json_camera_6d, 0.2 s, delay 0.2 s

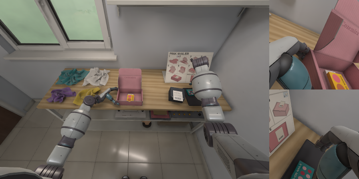R 559 -53 865, -1 65 76, 100 -4 4, 119, tips 21 -13 152, 30 129 154, 5 130 155. L -137 60 886, 89 30 36, 0 77 -64, 119, tips 21 20 147, 30 -136 150, 6 -131 154. Base. Head 1 50. Camera 1514, 0 -64 -77
{"right": {"position": [0.559, -0.053, 0.865], "rotation": [-0.052, -0.762, 0.646, 0.999, -0.036, 0.038], "gripper": 0.119, "thumb": [0.021, -0.013, 0.152], "index": [0.030, 0.129, 0.154], "middle": [0.005, 0.130, 0.155]}, "left": {"position": [-0.137, 0.060, 0.886], "rotation": [0.465, -0.570, -0.677, 0.002, 0.766, -0.643], "gripper": 0.119, "thumb": [0.021, 0.020, 0.147], "index": [0.030, -0.136, 0.150], "middle": [0.006, -0.131, 0.154]}, "base": [0.000, 0.000, 0.000], "head": [0.019, 0.872]}

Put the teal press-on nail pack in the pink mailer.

{"right": {"position": [0.563, -0.019, 0.908], "rotation": [-0.018, -0.763, 0.646, 1.000, -0.016, 0.009], "gripper": 0.119, "thumb": [0.021, -0.013, 0.152], "index": [0.030, 0.129, 0.154], "middle": [0.005, 0.129, 0.155]}, "left": {"position": [-0.137, 0.060, 0.886], "rotation": [0.466, -0.570, -0.677, 0.002, 0.766, -0.643], "gripper": 0.118, "thumb": [0.020, 0.011, 0.149], "index": [0.030, -0.124, 0.154], "middle": [0.005, -0.123, 0.155]}, "base": [0.000, 0.000, 0.000], "head": [0.018, 0.872]}
